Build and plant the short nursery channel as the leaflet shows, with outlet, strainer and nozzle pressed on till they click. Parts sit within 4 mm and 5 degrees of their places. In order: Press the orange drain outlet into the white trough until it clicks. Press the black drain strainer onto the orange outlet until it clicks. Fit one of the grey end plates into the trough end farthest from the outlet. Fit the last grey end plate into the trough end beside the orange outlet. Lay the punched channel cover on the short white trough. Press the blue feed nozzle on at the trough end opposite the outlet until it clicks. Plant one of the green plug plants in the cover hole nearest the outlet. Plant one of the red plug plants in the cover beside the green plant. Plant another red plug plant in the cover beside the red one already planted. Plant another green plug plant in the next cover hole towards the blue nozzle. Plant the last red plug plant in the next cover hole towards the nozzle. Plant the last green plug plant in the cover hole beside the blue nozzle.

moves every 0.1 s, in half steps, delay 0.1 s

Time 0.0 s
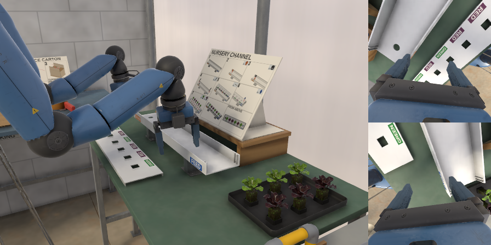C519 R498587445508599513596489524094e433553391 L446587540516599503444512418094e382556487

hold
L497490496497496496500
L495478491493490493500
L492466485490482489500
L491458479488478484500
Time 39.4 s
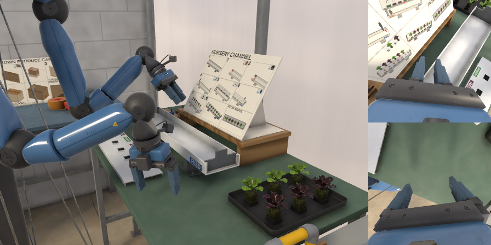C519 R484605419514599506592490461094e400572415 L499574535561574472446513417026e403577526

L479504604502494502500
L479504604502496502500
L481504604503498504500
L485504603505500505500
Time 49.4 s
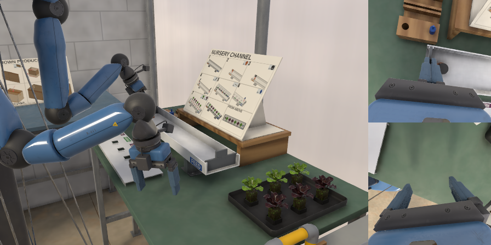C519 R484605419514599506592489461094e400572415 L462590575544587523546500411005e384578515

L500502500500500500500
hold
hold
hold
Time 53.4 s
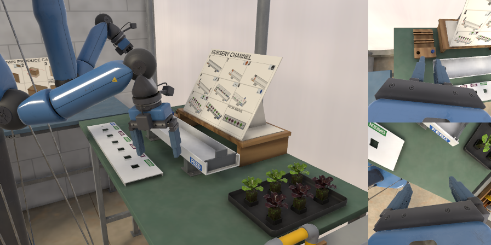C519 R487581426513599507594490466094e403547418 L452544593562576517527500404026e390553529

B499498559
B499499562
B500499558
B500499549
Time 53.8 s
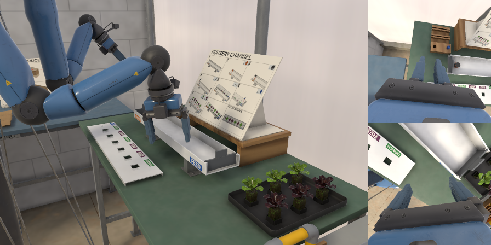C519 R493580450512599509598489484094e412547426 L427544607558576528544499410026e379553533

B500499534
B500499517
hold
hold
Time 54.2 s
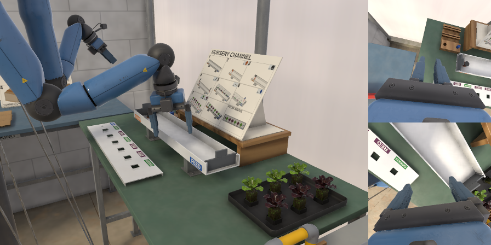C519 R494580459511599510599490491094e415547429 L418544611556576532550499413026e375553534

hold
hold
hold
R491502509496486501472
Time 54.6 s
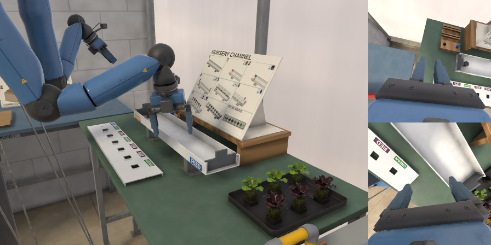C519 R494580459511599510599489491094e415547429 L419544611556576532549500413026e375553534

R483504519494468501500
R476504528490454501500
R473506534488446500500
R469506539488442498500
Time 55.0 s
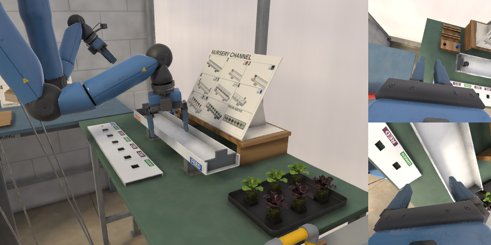C519 R489582464508599506597490524094e414547432 L419544611556576532549500413026e375553534

R469506539488440498500
R471506539489440495500
R471506539489440494500
R471506539489440494500
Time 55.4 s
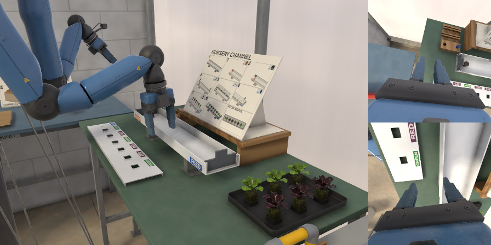C519 R483583473511599501575492565066e410547435 L419544611556576532549500413026e375553534

R473506536491440493500
R473508538493440491500
R472508541494440489500
R472506541494440489500
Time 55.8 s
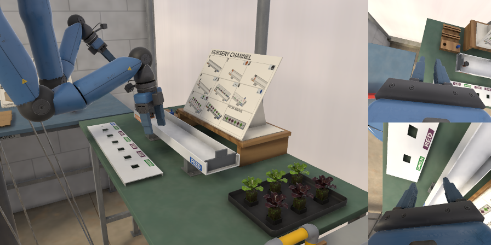C519 R477585482517598501537493593066e405549436 L419544611556576532549500413026e375553534

R472506541494440489500
R474506542496440488500
R474506542498440488500
R472506542500440488500
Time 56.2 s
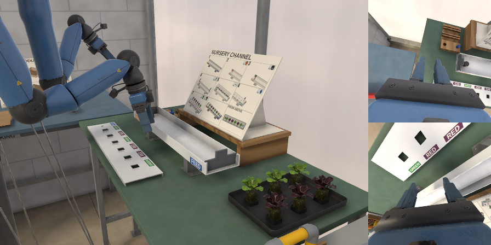C519 R471586491525597507491495599066e400550435 L419544611556576532549500413026e375553534

R470506543502440488500
R470508543505440489500
R470508545505440489500
R470508545506440489500
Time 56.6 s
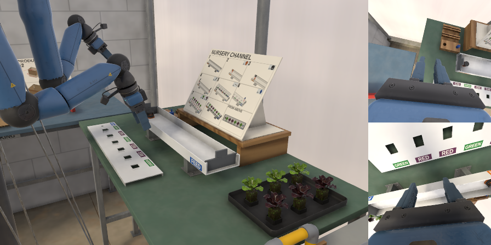C519 R464588501527594521447496585066e395551432 L419544611556576532549500413026e375553534

R470506545508440489500
R468508545509440491500
R466508545509440493500
R466508545511440492500
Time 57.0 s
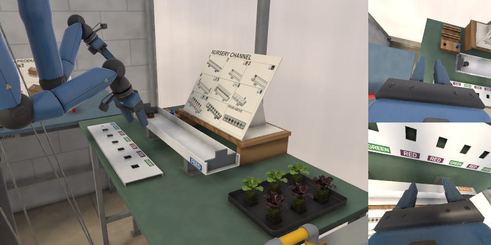C519 R457590512520590538414497551066e393552431 L419544611556576532549500413026e375553534

R466510543511440494500
R464512544511440494500
R464510544514440496500
R464512542514440498500
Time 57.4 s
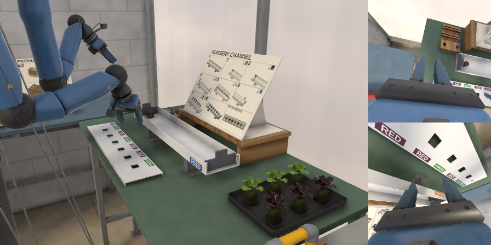C519 R449592522503586552400499507066e395551432 L419544611556576532549500413026e375553534

R463516540512440500500
R461522538512440500500
R463528536512444502500
R475534524508460503500
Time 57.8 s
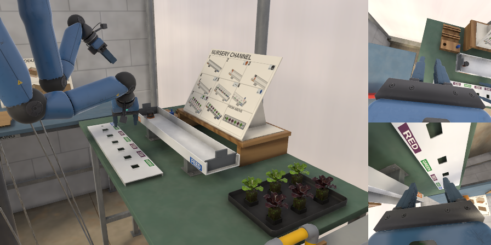C519 R441598530478580555407500463066e401549439 L419544611556576532549500413026e375553534

R488534512504478501500
R495526505
R498516500
R498508498500500500500
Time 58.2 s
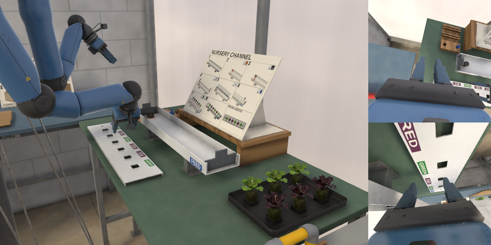C519 R439603532472579554411500454066e403548441 L419544611556576532549500413026e375553534

R500504498
hold
hold
hold
R498514502
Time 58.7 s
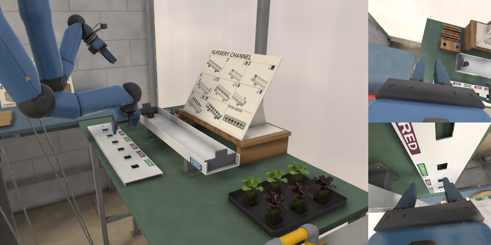C519 R439604532472579554411500454066e403548441 L419544611556576532549500413026e375553534

R498528502
R498534500
R500534500502500500500
R500528500
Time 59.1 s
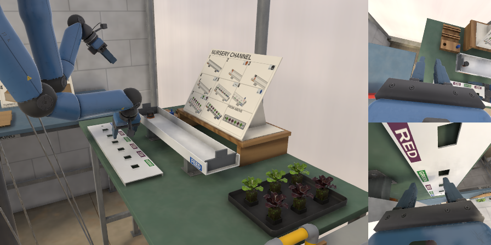C519 R439611533471579555411500454066e404547442 L419544611556576532549500413026e375553534

R500518498
R500510500
R500506500
hold
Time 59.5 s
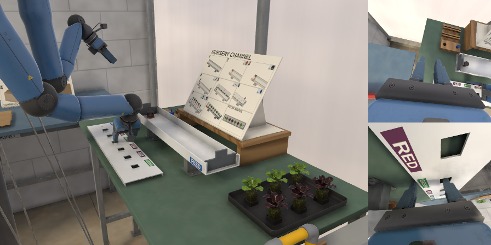C519 R439614532471579555411500454066e404547443 L419544611556576532549500413026e375553534

hold
R500498500500500500460
R500500500500500500460
R500500500500500500460
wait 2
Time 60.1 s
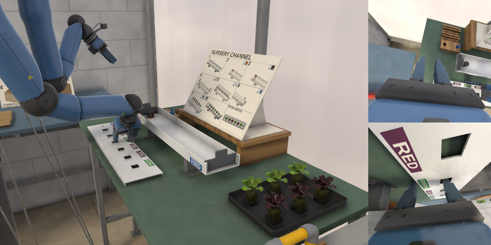C519 R439614533472579555411500454053e404547443 L419544611556576532549500413026e375553534

R500500500500500500460
R500500500500500498490
R500500500500500498490
R500496500500500500490
R500476498
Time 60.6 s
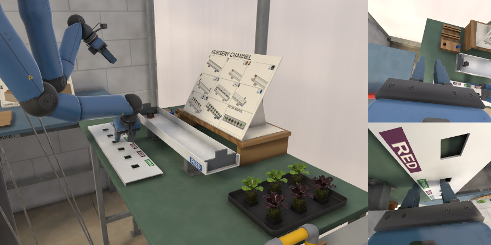C519 R439614533472579555411500454051e404547443 L419544611556576532549500413026e375553534

R500448498
R505424489498504500500
R512408474498508500500
R524412454500512500500
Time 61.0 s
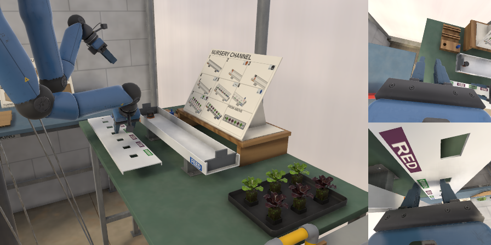C519 R441599530474579555410501457051e401549439 L419544611556576532549500413026e375553534

R535426436500518502500
R543442423500522502500
R546452414500526502500
R550460412500528502500
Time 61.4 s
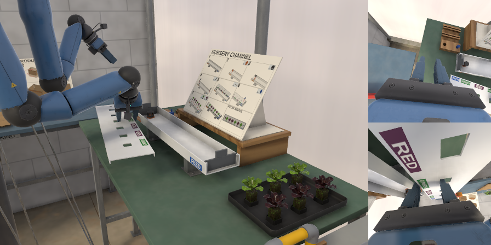C519 R449585514483579559404500472051e397551430 L419544611556576532549500413026e375553534

R552466410498530502500
R551472408498530502500
R551476408498532500500
R553480407498534500500
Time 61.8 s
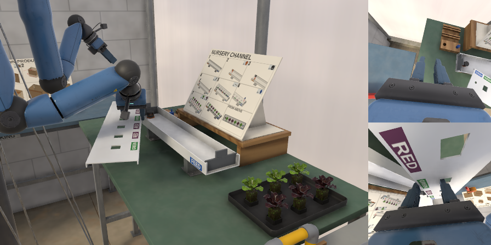C519 R460579493497579562400500496051e392553424 L419544611556576532549500413026e375553534

R553482407498536502500
R554482409500536502500
R552484412500536502500
R550486416498536502500
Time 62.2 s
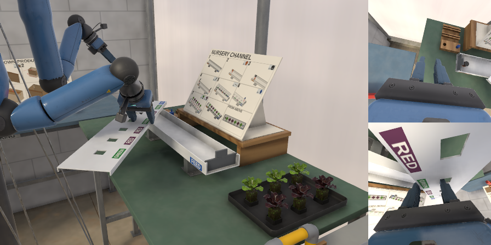C519 R472575473513578561403498523051e390553420 L419544611556576532549500413026e375553534

R549488420498536502500
R546490425500536502500
R542492427500536500500
R539492434498536500500
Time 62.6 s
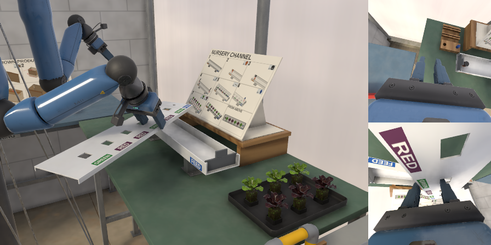C519 R482573456529578555413498549051e389553419 L419544611556576532549500413026e375553534

R536492440500536502500
R534492444500536502500
R531494449500536502500
R530496455500536502500
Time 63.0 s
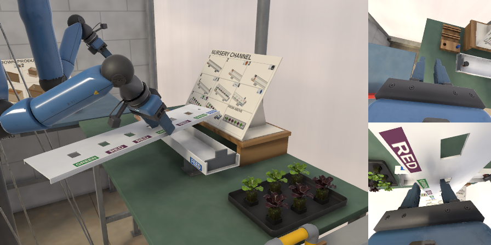C519 R489571444543578545430497572051e389553419 L419544611556576532549500413026e375553534

R527496460500536502500
R523496464500534502500
R518496471500534500500
R517498477502534500500
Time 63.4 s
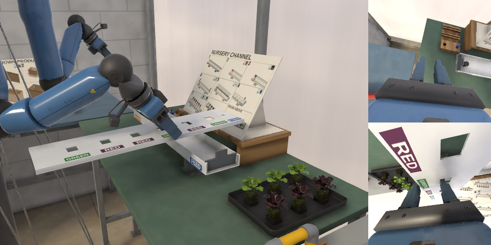C519 R495571436553579531453497588051e389553419 L419544611556576532549500413026e375553534

R514498484502534502500
R512498488500534502500
R511498492502534500500
R508500499502534502500
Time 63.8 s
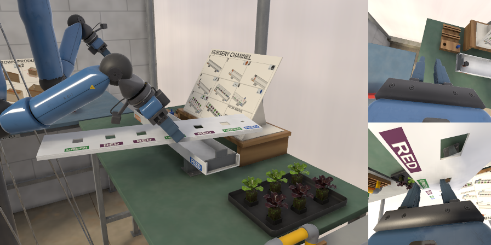C519 R498571432560578516479496598051e388553419 L419544611556576532549500413026e375553534

R505500505502534502500
R502500512502534502500
R498502516502532502500
R497502523502532500500
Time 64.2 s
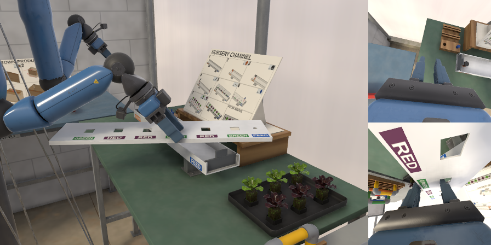C519 R499572435562579500507495600051e389553420 L419544611556576532549500413026e375553534

R496502529502532500500
R493502537504532501500
R492502544504534501500
R491504550502534502500
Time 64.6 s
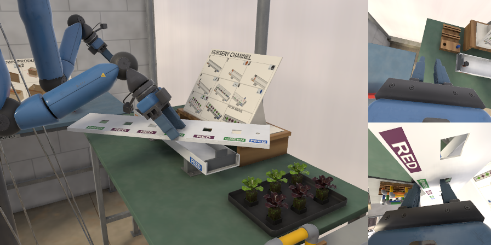C519 R498573442560578483534494594051e393553423 L419544611556576532549500413026e375553534

R490506554502532502500
R487506561504532499500
R483506567504534499500
R483506575502534502500
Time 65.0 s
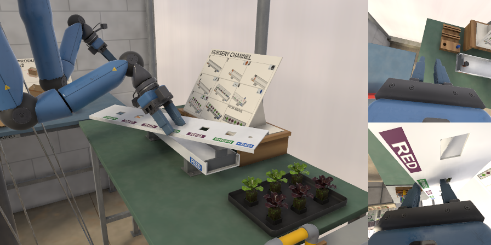C519 R495575455553578468559493581051e400551431 L419544611556576532549500413026e375553534

R482508581502534502500
R481510590504532499500
R479512594504532499500
R479512592504530499500
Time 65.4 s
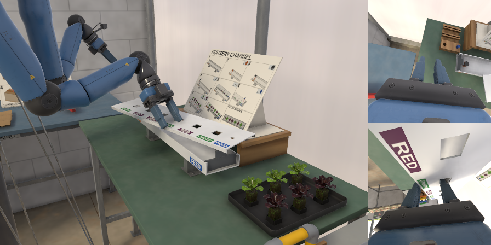C519 R492578475543578455579493561051e410544446 L419544611556576532550500413026e375553534

R480514586504526499500
R485518567504520499500
R490520546504512499500
R495516521504506499500
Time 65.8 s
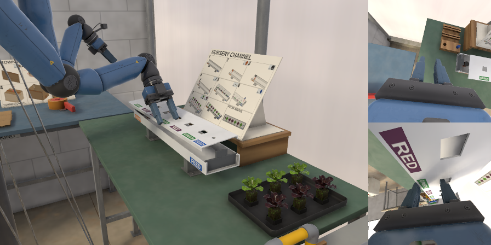C519 R489582490535578448588492547051e416536459 L419544611556576532549500413026e375553534

R497512505
R500508500
hold
hold
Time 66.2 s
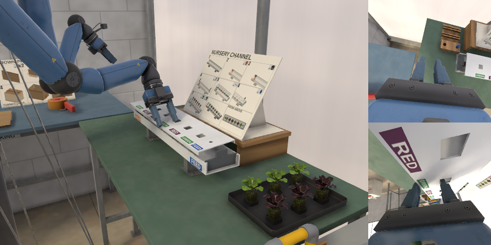C519 R488584490534579449588492547051e417536459 L419544611556576532549500413026e375553534

hold
R504508501500502498500
R507516503500504498500
R507518503
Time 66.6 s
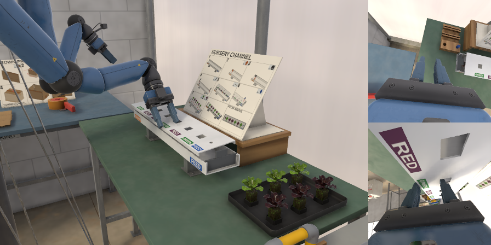C519 R489586491534578448589492545051e418535461 L419544611556576532549500413026e375553534

R502518502
R500518502
R502518502
R507510505
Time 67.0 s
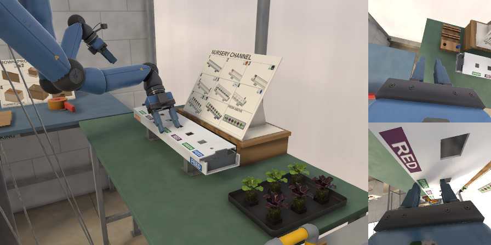C519 R490591491534578448589491545051e419534462 L419544611556576532549500413026e375553534

R511504506500500500500
R507502505497500505500
R502504502495502509500
R500504500495502509500
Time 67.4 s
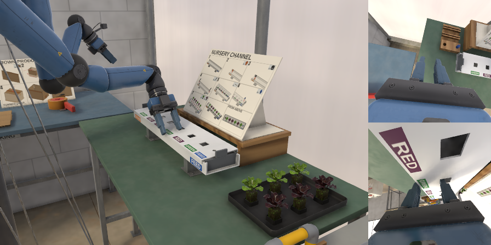C519 R491592492531578446589497546051e422530464 L419544611556576532549500413026e375553534

R500502500497502505500
hold
R498500498500502500500
hold
hold
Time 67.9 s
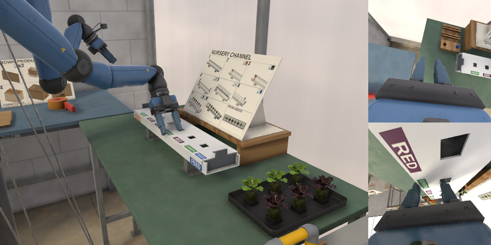C519 R491592492529578445589500546051e423528466 L419544611556576532549500413026e375553534

R500498500502500500500
hold
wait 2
R500500500500500500516
hold
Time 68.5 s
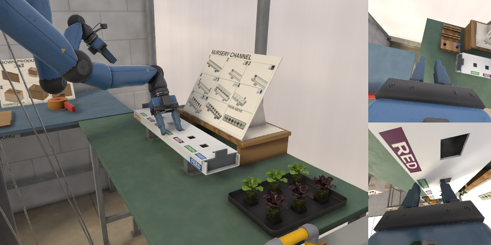C519 R491592492528578445589500546051e423528466 L419544611556576532549500413026e375553534

hold
hold
hold
hold
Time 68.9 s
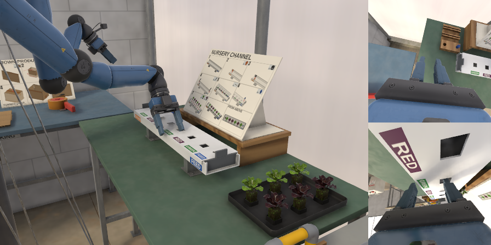C519 R491593492528578445589500546067e423529466 L419544611556576532549500413026e375553534

R500498500 L500500500500500500512
R500482498500502500500 L515508494500508500500
R497462496 L535516489500516500500
R492456485512508500500 L552524484500524498500
R484458470525516502500 L562530481502528498500
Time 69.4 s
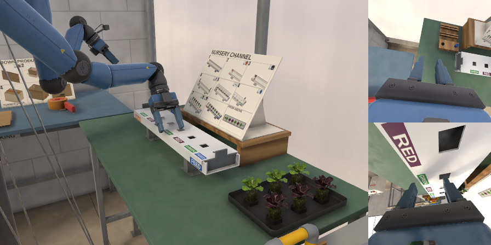C519 R491587491528579446590499545067e421532462 L424547610559576527542499409038e376553534

R477466455535520503500 L567532476502532498500
R470474444545524504500 L569534474502534498500
R465482438551528505500 L571534476500534498500
R465484436555528506500 L573536475500534498500
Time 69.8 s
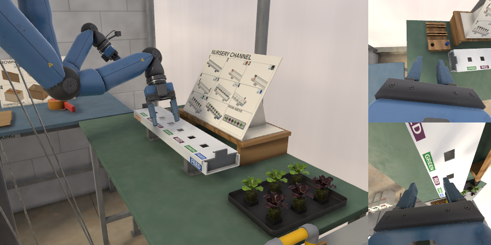C519 R485580481519593468596490528067e414543446 L439555604565575512518500402038e377553535

R464484434557528506500 L573538475500536498500
R464486434555528506500 L575540477499536496500
R466486434555528504500 L573540477499536496500
R466484432555530504500 L573540475502536498500
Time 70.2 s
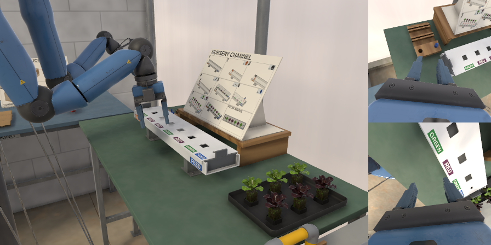C519 R477577467513599507599487501067e402551428 L456564599567574493491499400038e382552540

R463482429555530504500 L571540476502536498500
R465482426553532502500 L571540476500534498500
R467482428549532501500 L571542476500534498500
R472482435540530500500 L572546478500536498500
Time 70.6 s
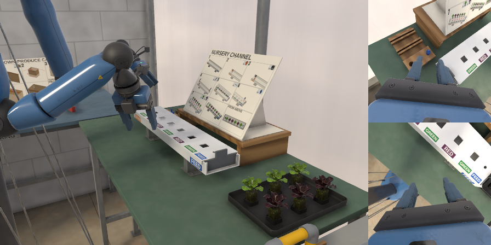C519 R469573451518588544596494473067e384553419 L472573593563573475464500407038e390549547

R478486449530524500500 L568552480498536498500
R487492466518516499500 L564556481498532498500
R493496483510510499500 L552556484500524498500
R497498494 L531550491500514498500
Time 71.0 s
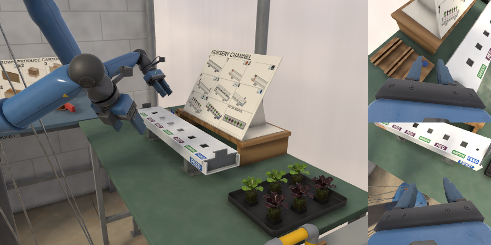C519 R465570441527577557590500457067e375553420 L487585588556572459441499419038e400545554

L512538496500506498500
L502524498502502500500
R498500498 L498512500
hold
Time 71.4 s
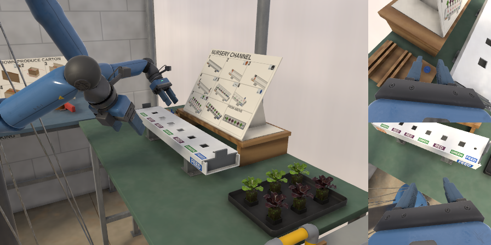C519 R465570440528577558590500457067e375553420 L490592587554572456437500422038e402544555

L500502502
hold
L500500500
hold
